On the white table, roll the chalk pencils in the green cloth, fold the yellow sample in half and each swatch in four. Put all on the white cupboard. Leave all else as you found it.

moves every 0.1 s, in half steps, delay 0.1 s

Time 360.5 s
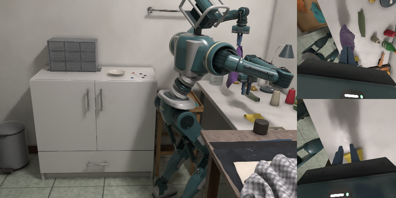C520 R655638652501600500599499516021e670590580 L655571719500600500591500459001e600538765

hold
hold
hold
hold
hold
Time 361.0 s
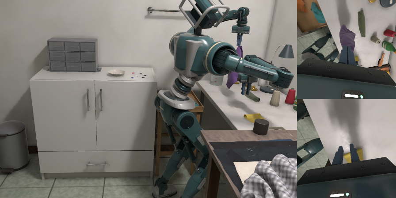C520 R655638652501600500599499516021e670590580 L655571719500600500591500459001e600538765

hold
hold
hold
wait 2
R500500504508502501500 L500500500500510500500
R501498510518504500503 L500502500500522500500
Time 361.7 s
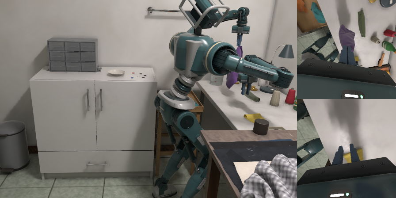C520 R655638652501600500599499516021e670590580 L655571719500600500591500459001e600538765

R502496516522506499500 L500502500500528500500
R503494524522506499500 L500502500500528500500e498496498
R503492528522506499500 L500504500500526500500
R504492530522504499503 L500502500500526500500
R504492532520504500500 L500504500500528500500
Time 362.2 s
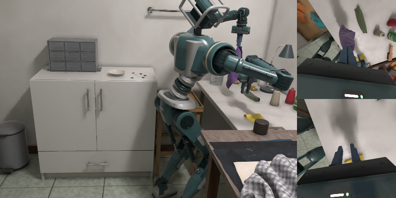C520 R656636658502598519599496511024e668591574 L655572719500600500579500439001e600538765

R504492532520506500500 L500506500500528500500
R504492534522506499500 L500506500500526500500
R504494532522506499503 L500506500500526500500
R506494532522504499500 L500506500500528500500
R506494530522504499500 L500508500500528500500e496494500
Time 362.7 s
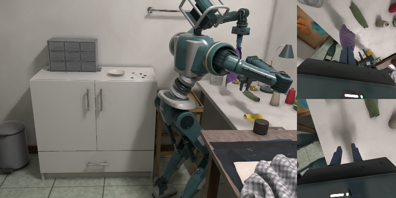C520 R657634666504593538600494505030e666594572 L655573719500600500561499421001e601541766

R503496528522506499500 L500508500500528500500
R503496526522506501500 L500508500502526500500
R503498528522504501500 L500512500500516500500
R504498530522504501503 L500516500500506500500
R504496530525504503500 L500522500500502500500
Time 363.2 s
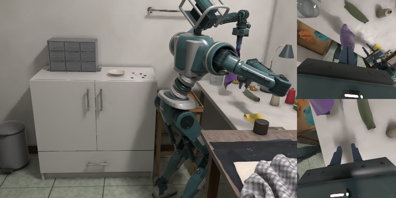C520 R658633674506583556600494499030e663598570 L655576719500600500541500409001e601541767

R503496528525504503503 L500528500500504500500
R505496526522504501500e491512491 L500530500
R505496526522506501500e491512491 L500530500500502500500
R503496522524506501500 L500528500500502500500
R502496518525504503500 L500524500500504500500
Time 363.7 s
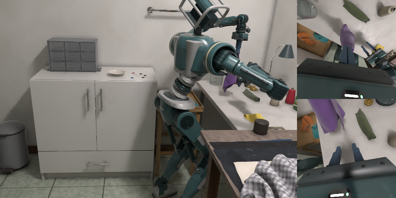C520 R659632682507569572600497494034e661602568 L655583719500600500538500408001e601545768

R502496514523504503500 L500518500
R501496510520504502500 L500512500500502500500
R501496506514502500500 L500506500
hold
hold
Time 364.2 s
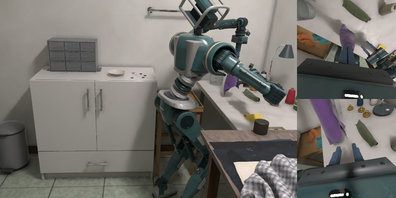C520 R659631685509554584599500490034e656606565 L655588719500600500536500407001e602547769

hold
hold
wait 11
R501504506
R501508512500500500496
R503514522
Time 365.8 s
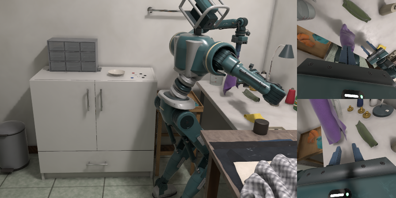C520 R660631686509553584599500490034e656607565 L655588719500600500536500407001e602547769

R506518530
R504520536
R504520538500502500495
R504520536
R504520534500500500500
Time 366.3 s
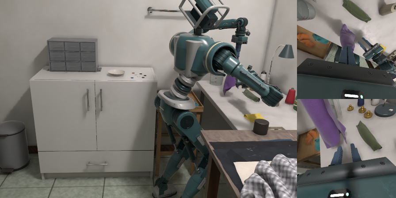C520 R661636694509553584599500490025e658612573 L655588719500600500536500407001e602547769

R504518534
R504516532
R504514532
R502514532
R502514530
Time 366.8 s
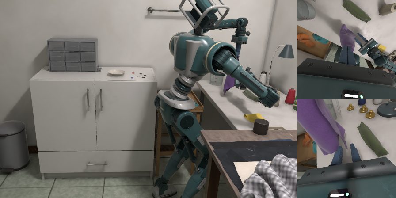C520 R662641703509553584599500490025e659617582 L655588719500600500536500407001e602547769

R501514524
R502510518
R501506512
R501502506
hold
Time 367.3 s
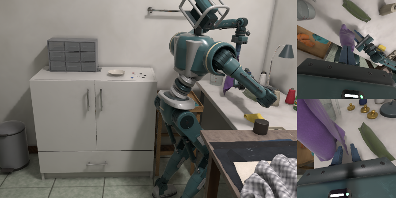C520 R662644709509553584599500490025e659619589 L655588719500600500536500407001e602547769

hold
R500500500500500500493
hold
R500500500500500500493
R500500500500500500493
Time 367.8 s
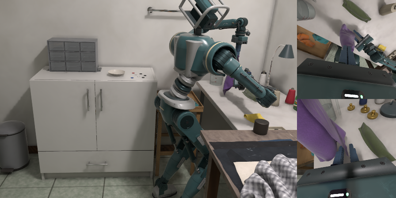C520 R662644710509553584599500490015e659620589 L655588719500600500536500407001e602547769

R500500500500500500494
R500500500500500500496
R500500500500500500497
R500500500500500500497
hold
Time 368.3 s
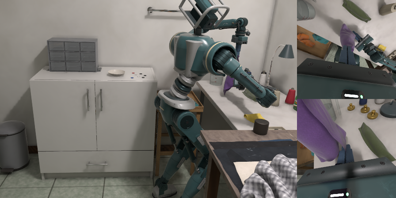C520 R663644710509553584599500490002e659620589 L655588719500600500536500407001e602547769

hold
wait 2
R499494492492498501500 L498500500500502500500
R498486482484498500500
R498476470482498500500 L498498502500502500500
R499468462482496500500 L498498502500502500500
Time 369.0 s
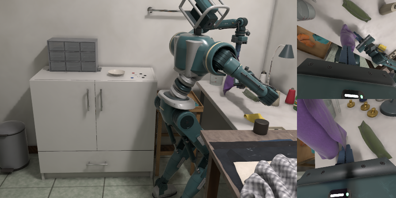C520 R662642707508559580600499491002e661617589 L655588719500600500536500407001e601547769

R499458456482496500500 L496498502500502500500
R497454454480496502500 L494498503500504500500
R497456454480496502500 L497496504
R497458458482496500500 L497498504500502500500
R496460462480496500500e520452496 L496500502500502500500
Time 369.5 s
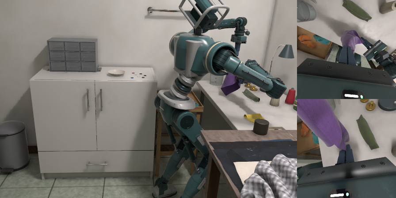C520 R662631695505573569600499494002e666605584 L654587720500600500533500406001e601547770

R496462464478496501500 L494504503
R494462466478496501500 L494506503500502500500
R492462469478496501500 L496508502500504500500
R492462469478496501500 L496508502
R492462469478496501500 L494510503500504500500
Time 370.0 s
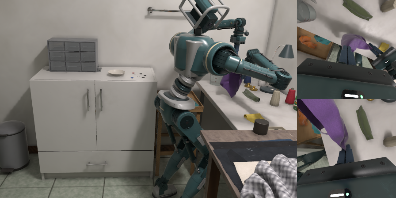C520 R660620685503585553600498498002e671593585 L652588720500600500531500405001e599548771

R492464471478496501500 L492512503e493500505
R491464473478498501500 L492512503500502500500
R489466473478498501500 L494512503500502500500
R489468475478496501500 L494512503500504500500
R489468477478496501500 L493512505
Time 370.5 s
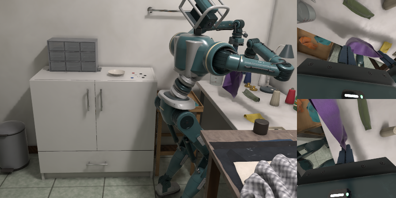C520 R657610677501594534600499501002e674583589 L651592721500600500529500404001e598549772

R487468479480496498500 L491512505
R485468478480496498500 L491514505500502502500
R483468478480496498500e502450520 L491514505
R485470480478496501500e500438516 L491514505500504500500
R486474484478496501500e498440516 L490512503
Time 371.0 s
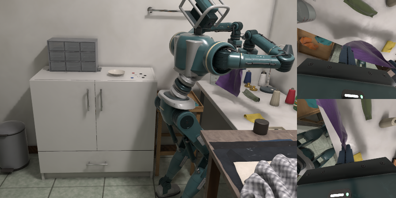C520 R653601671500599515600499505002e676572595 L648595723500600500527500404001e596551774

R488482485480498498500e494444519 L494508503
R493486489482498498500e494450515 L496504502500502500500
R497494494488498499500e495468511
L500502500
R500500500
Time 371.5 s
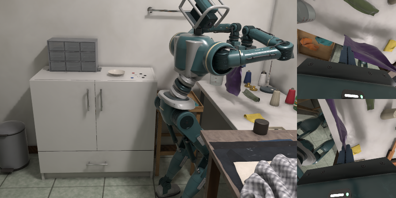C520 R651597668501600499600499507002e674558600 L647597723500600500525500403001e595552776

hold
hold
hold
hold
hold
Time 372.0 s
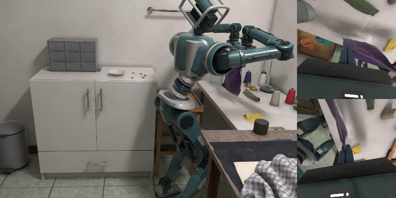C520 R651597668501600499600499507002e674558600 L647597723500600500525500403001e595552776

hold
hold
hold
hold
hold
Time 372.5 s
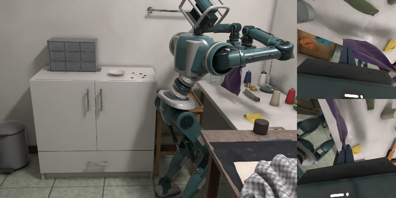C520 R651597668501600499600499507002e674558600 L647597723500600500525500403001e595552776

hold
hold
hold
hold
hold
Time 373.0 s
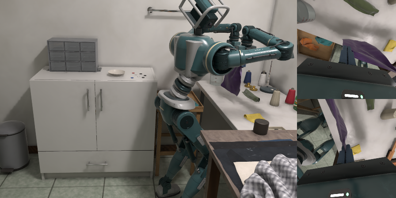C520 R651597668501600499600499507002e674558600 L647597723500600500525500403001e595552776

hold
hold
hold
hold
hold
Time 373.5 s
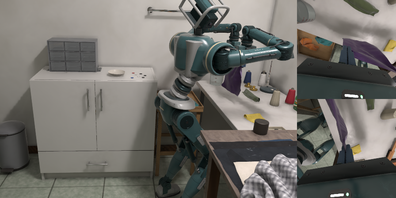C520 R651597668501600499600499507002e674558600 L647597723500600500525500403001e595552776

hold
hold
hold
R490504499 L490502499
R477508497 L478506501
R465512496 L464512500
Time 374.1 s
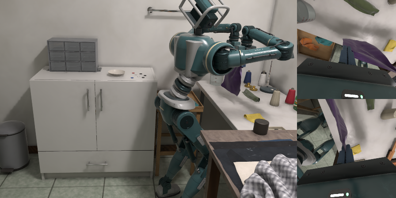C520 R651598668501600499600499507002e674558600 L646597723500600500525500403001e594552776

R455516495 L454516499
R449522494 L450520500
R451524494 L452522500
R461526497 L462524499
R475528497500500502500 L474526499
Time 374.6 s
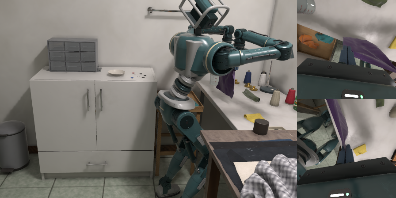C520 R639602667501600500600499507002e675559603 L634602723500600500525500403001e587555780

R490530497500500504500 L488530499498500504500
R500532500501500506500 L500532500499500506500e504510502
R508536501499500506500 L508536501499500506500e512508497
R512536501499500506500 L510536503501500508500
R518534502499500508500 L516534502499500510500
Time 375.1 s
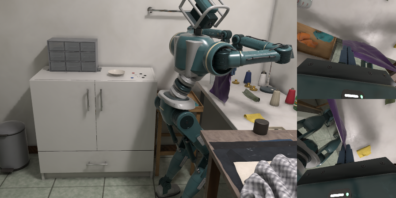C520 R636611667497600499600503507002e676564603 L632610723497600499525500403001e587558782

R524532501499500510500 L524532501499502510500
R532528502499500512500 L532530502499500510500
R539526503501500510500 L539528503499500510500
R541528503501500510500 L541528503499500510500
R543528503499500510500 L541530503501500508500
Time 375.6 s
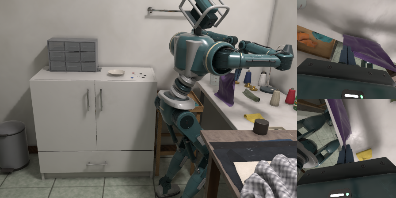C520 R643620667487599499599513507002e676572598 L639619724487599499525502403001e595562778

R541530503499500510500 L539532503501500508500
R537532504499500508500 L539532503499500508500
R537534504499500508500 L537534504499500508500
R537536504499500508500 L537536504501500508500
R536536502501500508500 L537538504501500508500
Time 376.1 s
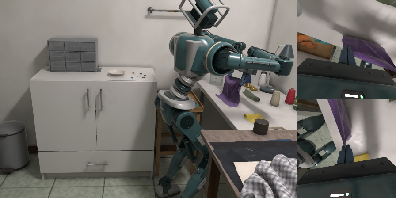C520 R654628668478598498597522507002e675579595 L650628724478597498525503403001e604567772

R536538502501500508500 L537538504499502508500
R537538504499500510500 L537538504499502508500
R537538504499500510500 L537538504501500508500
R537540504499500508500e499514510 L539540503501500508500
R539542503499500508500e499512512 L541542503499500508500
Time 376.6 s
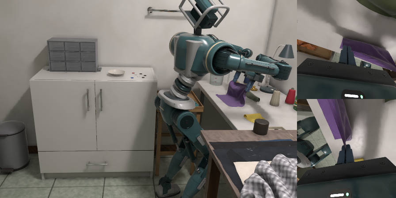C520 R664639669469595497595531507002e675585596 L660638725469595498524505403001e614574764

R543542505501500508500 L541546503499500508500
R541544503501500508500 L541544503501500508500
R536540502499500508500 L539540503501500508500
R530536502499500508500 L532538502501500508500
R527532503501500506500 L527534503
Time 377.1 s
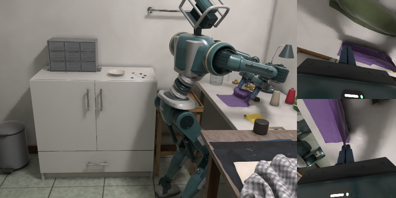C520 R675651669461592497592539507002e674590601 L671650726461592497523507403001e623582750

R523530503500500504500 L523530503500500502500
R518528502 L518528502500500502500
R516524502500500502500 L518524502500500502500
R514518500500500502500 L514518502500502502500
R508512501498500502500 L508512501500502502500
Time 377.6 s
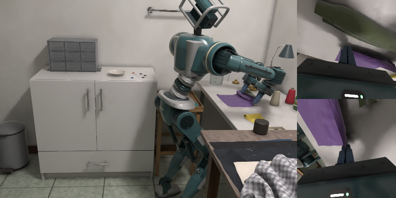C520 R681659670458591497590542507002e674594606 L677658726457590496523507403001e629589736

R504506500 L504506500
R500502500
hold
hold
hold
L500502502502500496515
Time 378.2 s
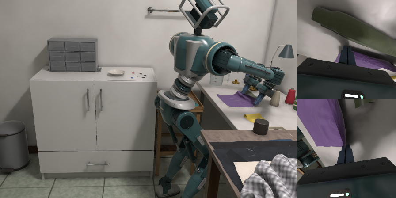C520 R682661670457590496590543506002e673595607 L678660726456590497523507403001e630591731

L500504502501498494500
L502496504501496492500
L504486503501496494500
L508476503501494494500
L510472501501494494500
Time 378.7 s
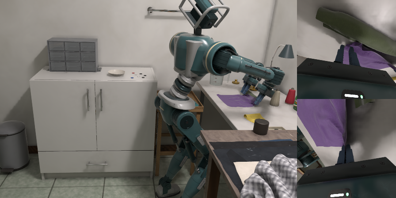C520 R682661670457590496590543506002e673595607 L679659727461592497525508403016e628588738

L508472503503494494500
L506478501503492494503
L504484502505484493500
L504490502507474491500
L504494502509468491500
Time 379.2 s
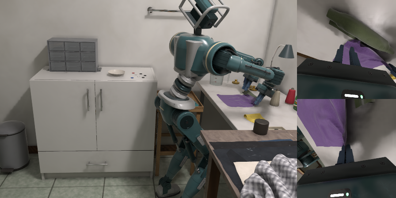C520 R682661670457590496590543506002e673595607 L681652728467594497534509406019e627584743

L502494502509468491500e491482523
L502494502507468489500
L502494502507468489500
L504496502509468491500
L504496502509468491500
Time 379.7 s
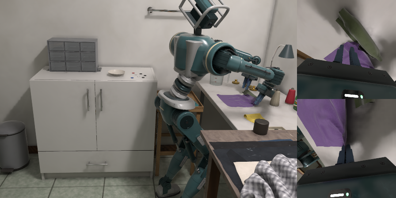C520 R682661670457590496590543506002e673595607 L681651728478597496561511422019e624580750

L502498502507468491500
L502500502507468491500
L502500500507470491500
L502500498503470494500
L502500500501470494500
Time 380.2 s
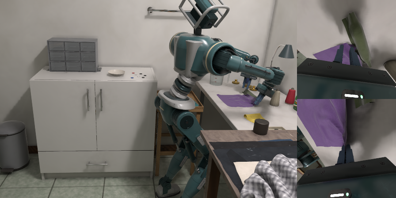C520 R682661670457590496590543506002e673595607 L682650728487599499583510445019e622578754

L500502500501470494500
L500502500503470494500
L502502500503470496500
L502504500502470496500
L500504500501470494503
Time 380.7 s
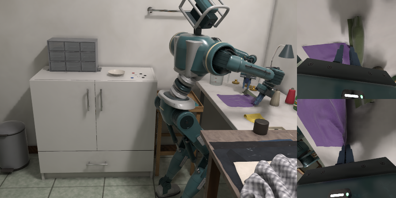C520 R682661670457590496590543506002e673595607 L683651728493600498596506471019e620577757

L500502500501470494500
L500502500503470496500
L500502502503470496500
L502500502501472494500
L502500500500484496500
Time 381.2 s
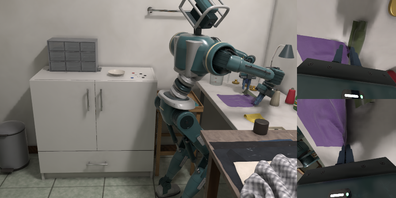C520 R682661670457590496590543506002e673595607 L683651728498600500600502500022e618576759

hold
L500500500500500500500
hold
L500500500
L493506495
L487512490
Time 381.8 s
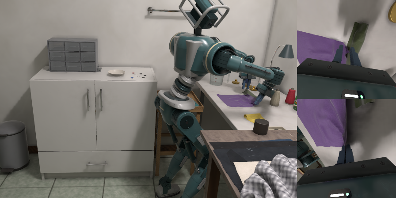C520 R682661670457590496590543506002e673595607 L683652728500600500600500507022e618576759

L480522486
L476528483
L476530485
L482528488e500504500
L489526493
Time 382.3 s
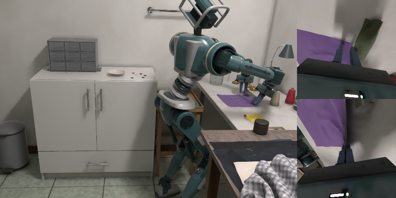C520 R682661670457590496590543506002e673595607 L677658725500600500600500507022e617578761

L494524497
L496520500
L498514500
L500508500
L500504500500500500497
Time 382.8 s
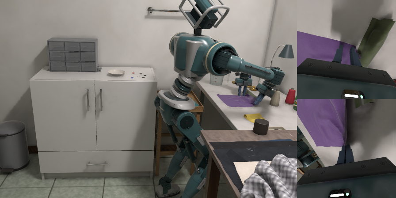C520 R682661670457590496590543506002e673595607 L676663724500600500600500507022e617580760

R496500500502500498500 L496502500
R492500499502500496500 L490502499
R486500498501500494500 L484502500
R482500498499500494500 L480502498
R478500499499500494500 L478502499
